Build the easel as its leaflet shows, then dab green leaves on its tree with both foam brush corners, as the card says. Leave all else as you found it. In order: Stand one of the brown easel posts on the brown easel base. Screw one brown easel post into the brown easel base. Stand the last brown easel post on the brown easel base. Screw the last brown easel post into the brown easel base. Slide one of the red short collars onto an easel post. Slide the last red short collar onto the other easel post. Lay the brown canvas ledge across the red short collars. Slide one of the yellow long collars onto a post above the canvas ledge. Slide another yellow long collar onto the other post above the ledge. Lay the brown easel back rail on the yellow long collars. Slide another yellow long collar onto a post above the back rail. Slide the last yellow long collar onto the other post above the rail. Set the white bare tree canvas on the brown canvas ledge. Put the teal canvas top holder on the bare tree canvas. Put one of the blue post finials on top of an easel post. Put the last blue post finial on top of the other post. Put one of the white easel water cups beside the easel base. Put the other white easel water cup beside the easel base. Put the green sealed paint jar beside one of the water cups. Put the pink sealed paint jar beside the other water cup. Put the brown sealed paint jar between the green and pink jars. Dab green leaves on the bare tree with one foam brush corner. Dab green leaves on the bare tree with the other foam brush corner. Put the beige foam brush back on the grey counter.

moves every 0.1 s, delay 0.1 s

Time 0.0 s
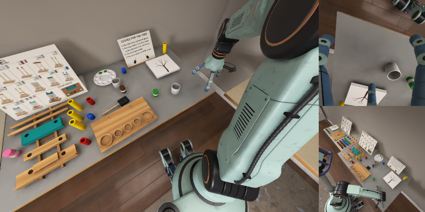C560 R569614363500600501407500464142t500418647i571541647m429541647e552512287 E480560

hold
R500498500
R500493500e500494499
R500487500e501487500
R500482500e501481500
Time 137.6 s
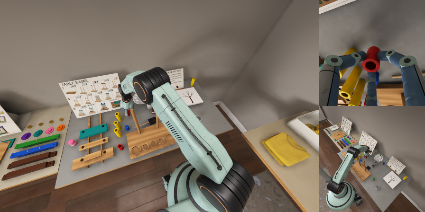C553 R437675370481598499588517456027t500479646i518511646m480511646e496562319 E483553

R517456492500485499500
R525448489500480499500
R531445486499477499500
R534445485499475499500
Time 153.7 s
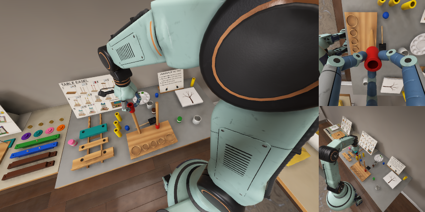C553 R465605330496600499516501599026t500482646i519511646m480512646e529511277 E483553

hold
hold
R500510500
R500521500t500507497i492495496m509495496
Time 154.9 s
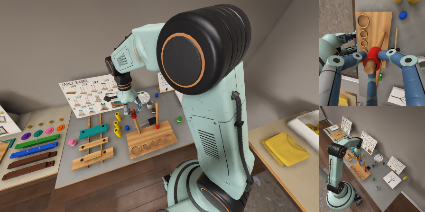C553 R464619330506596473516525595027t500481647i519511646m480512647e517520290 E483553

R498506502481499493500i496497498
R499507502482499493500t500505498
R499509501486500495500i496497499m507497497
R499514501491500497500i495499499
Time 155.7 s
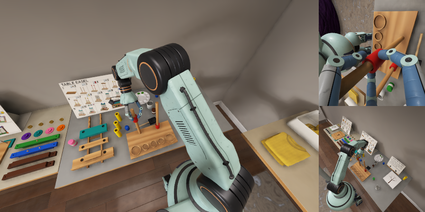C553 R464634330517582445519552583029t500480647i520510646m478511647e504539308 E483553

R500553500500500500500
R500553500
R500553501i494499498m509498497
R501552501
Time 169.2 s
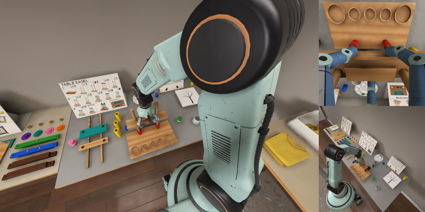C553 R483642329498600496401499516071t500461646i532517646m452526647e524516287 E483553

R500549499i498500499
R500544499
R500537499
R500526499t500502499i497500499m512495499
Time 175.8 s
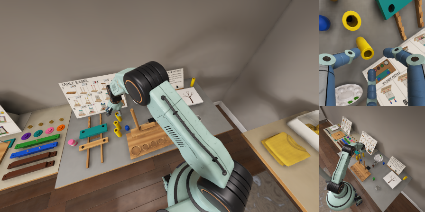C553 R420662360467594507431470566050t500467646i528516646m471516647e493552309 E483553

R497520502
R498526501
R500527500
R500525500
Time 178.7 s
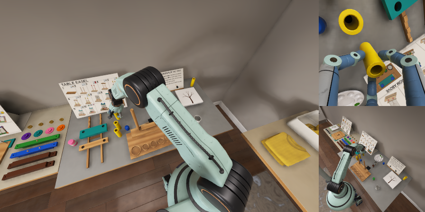C553 R419670361467594508432470567028t500477646i519511646m482511646e491557311 E483553

R501490500500497500500
R504479500499493500500
R510466500499488499500
R516457499499483499500
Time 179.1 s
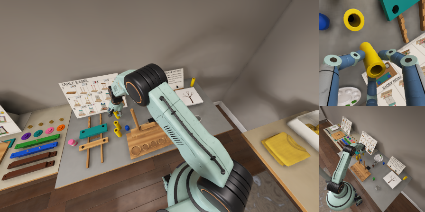C553 R420664361467594505427471562028t500477646i519511646m482511646e492554311 E483553

R524451496499479499500t500507497i493496497m508494496
R532449494499477499500i492496497m509493496
R537448492499475498500t500508496i491495496m510493495
R539450492498474498500t500508497
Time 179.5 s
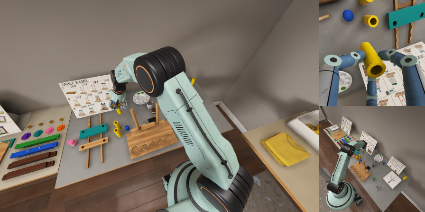C553 R432642358468595494411472535027t500477646i519511646m482510646e502541308 E483553

R541452492499473498500
R542453492499472497500
R545457491499473497500
R548461489500474498500
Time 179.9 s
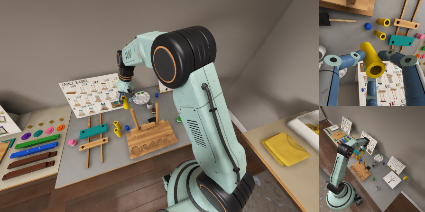C553 R450621355476595482403475497027t500477646i519511645m482510646e514529303 E483553

R551463487500476498500
R553465487500478497500
R552467487500480497500
R552469486500481498500
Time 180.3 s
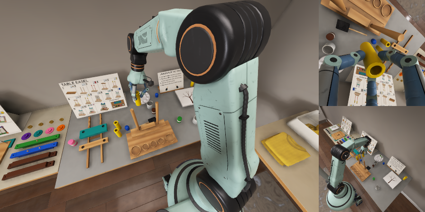C553 R473605349485596477410477463027t500477646i519511645m482510646e525519295 E483553

R548474486500484498500
R543478488500488498500
R531487492500493499500
R520494495
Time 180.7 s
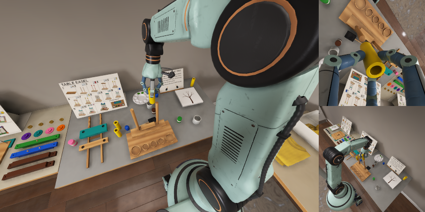C553 R493595344491597476419479445027t500477646i519511645m482510646e535512285 E483553

R510498497t500507497i494496498m508494496
R504499499t500506498i496497499m507495497
R501501500499500499500
Ri495496498
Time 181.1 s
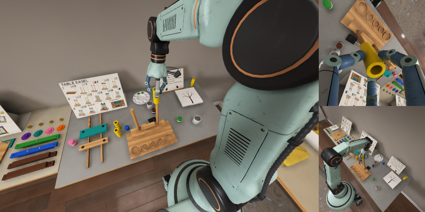C553 R497594342492597475420479444028t500477646i519511646m482510646e538511282 E483553

hold
hold
R500501501
R501504502
R502505502
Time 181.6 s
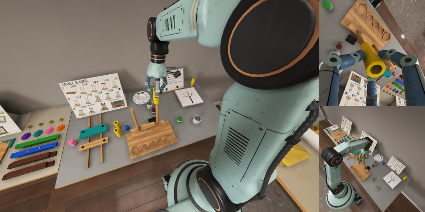C553 R497594343493596475420479444028t500477646i519511646m482510646e538511283 E483553

R501505501
R500505500
R500506500
R500506500
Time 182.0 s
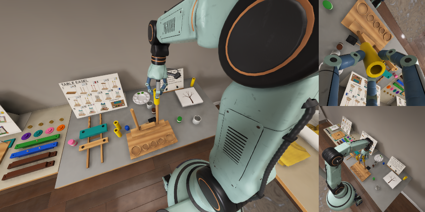C553 R498597343493596475419479444028t500477646i519511646m482510646e537512284 E483553

R500506500
R500504500
R500502500
hold
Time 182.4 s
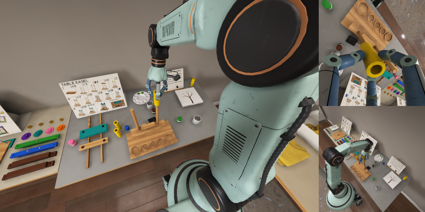C553 R498599343493596475419479444028t500477646i519511646m482510646e537512284 E483553

hold
R500509500
R500519500t500505498i496497498m506496498
R500529500m505497498
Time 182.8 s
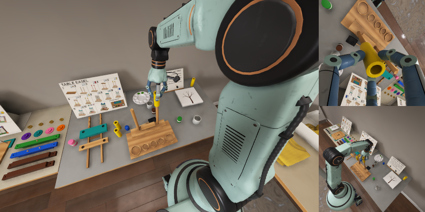C553 R498602343493596475419479444028t500477646i519511646m482510646e537512285 E483553

R500535500i497498499
R500538499
R500534499500500501500
R500524500497500502500i496497498
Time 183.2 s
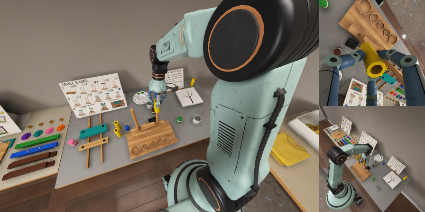C553 R498617343492596474420479445028t500477646i520511646m482510647e535514290 E483553

R501514501494500503500
R502510502489501505500
R502509502486501507500
R501509501487501506500t500503499i497498499m504497498
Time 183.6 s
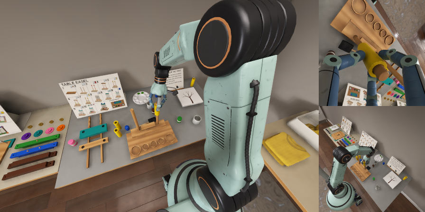C553 R498624343487592462421467448028t500477646i520511646m482510647e533519298 E483553

R501511500490500505500m503497498
R500520500494500503500
R500531499
R499540499i495497497m505498498
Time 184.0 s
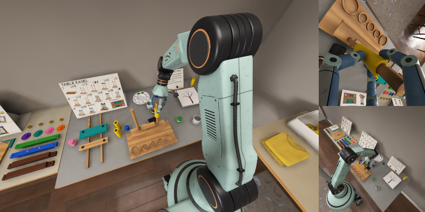C553 R498631344482586452423457453030t500478646i521512647m480510647e532525307 E483553

R499545499i494497497m506498498
R500541499m507497498
R500535499
R500525499m507498498
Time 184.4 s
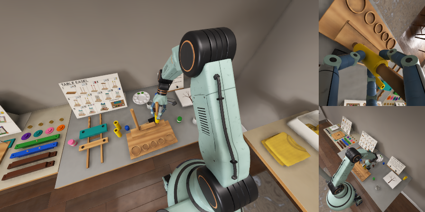C553 R498649343482585451423457453030t500477646i521512647m480510647e529533316 E483553

R500515499
R499508499
hold
hold
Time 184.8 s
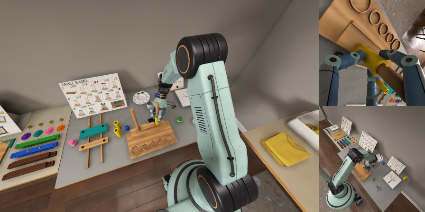C553 R498655343482586452423457453030t500477646i521512647m480511647e528537319 E483553

hold
R500499499t500502500i497499499m504499499
Rt500501500i500500501m501500500
Rt500498500i502501500m498501500
R499499499t500496500i503502500m497502500
hold
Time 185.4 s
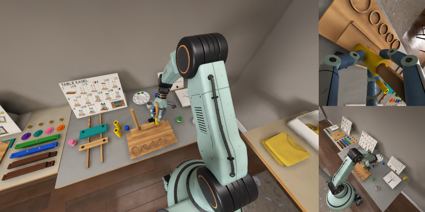C553 R498655343482586452423457453033t500476646i522513647m479511647e528537319 E483553

hold
hold
hold
R505491502t500497500i503502500m495503500
R509482503t500496500m495503499
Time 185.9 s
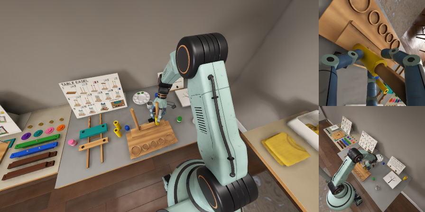C553 R498655343481585451423457453038t500473646i524514647m477513647e528537319 E483553

R512475504
R513475505
R510483511500498499500m500501500
R505493519500496499500
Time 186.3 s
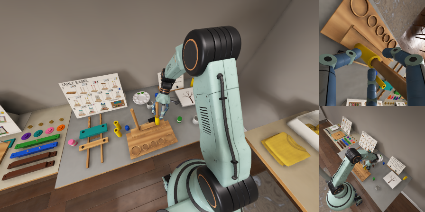C553 R503645345481586452423457453047t500469646i527516647m472515647e532532315 E483553

R495503528502492499500
R483509534504488498500
R465510529506484498500
R449510520509480499500
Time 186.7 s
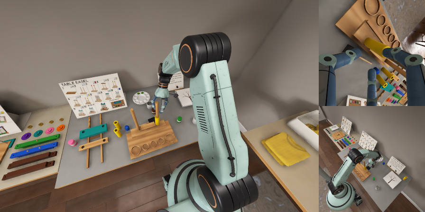C553 R501645357489587453428460443047t500469646i527516647m472516647e529538321 E483553

R441511505511478500500
R438512493513478501500
R437513485514479502500
R439513481513480503500
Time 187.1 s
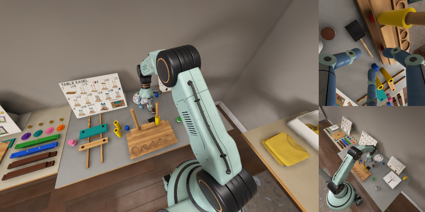C553 R477650360503594465450471418047t500469646i527516647m472516647e513545319 E483553

R440514479512481504500
R440514479511482504500
R440514479510483505500
R442514480510484505500
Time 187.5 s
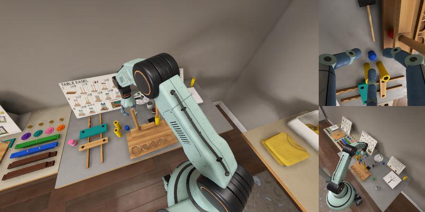C553 R450656352506599484478486404047t500469646i527516647m472516647e498547310 E483553

R447515481508486505500
R454514484506489504500
R468512489505492503500
R481510494503495503500
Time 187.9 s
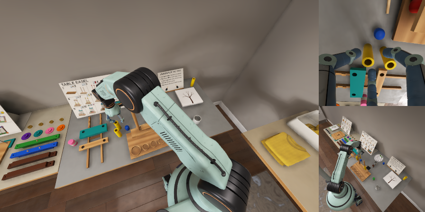C553 R427662344503600497500497400047t500469646i527516647m472516647e486554304 E483553

R492505497501498502500
R497501499
hold
hold
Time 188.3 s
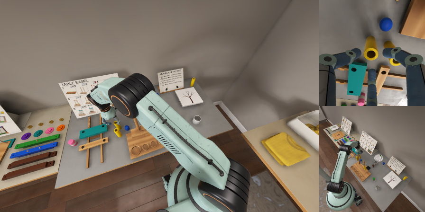C553 R422665342500600500504500400047t500469646i527516647m472516647e483557302 E483553

R502509502
R503518504
R502521503501499500500
R500520501
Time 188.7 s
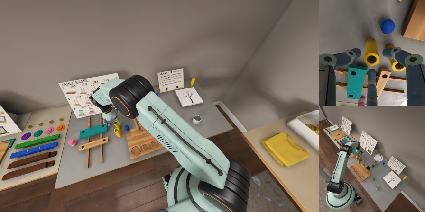C553 R422670343500600500504500400047t500469646i527516647m472516647e482559303 E483553

R500512499
hold
hold
hold
Rt500504500i495497499m504497500
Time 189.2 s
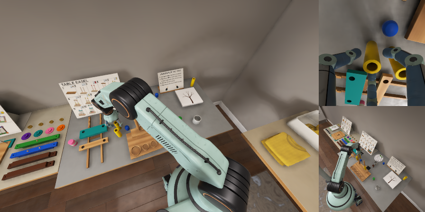C553 R422674343500600500505500400047t500469646i527516647m472516647e481562304 E483553

hold
Rt500504501i495497500m505497500
Rt500504500i496498500m505497500
Rt500505500i496498500m505498500
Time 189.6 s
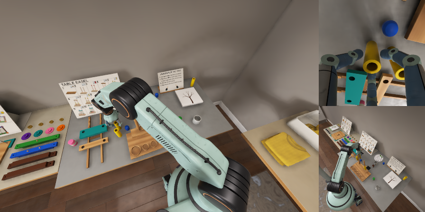C553 R422674343500600500505500400037t500473647i523513647m477513647e481562304 E483553

Rt500505500i495497500m505497500
Rt500505500i496497500m505497500
Rt500501500i499499500m501499500
Rt500503498i496497497m505497497
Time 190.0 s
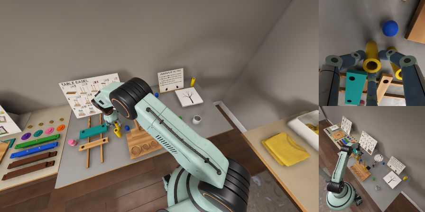C553 R422674343500600500505500400029t500478647i519511647m480511647e481562304 E483553

Rt500507497i491495495m509495495
R500499500t500509496i489494494m512493494
R500492500i490494495m511494495
R500485500i490494496
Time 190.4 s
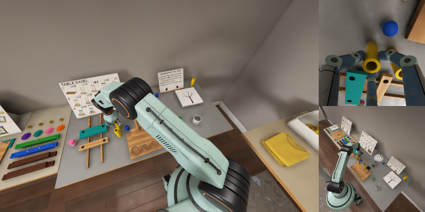C553 R422674343500600500505500400027t500478646i518511646m481510646e481562304 E483553

R500483500
R500485501
R500491500
hold
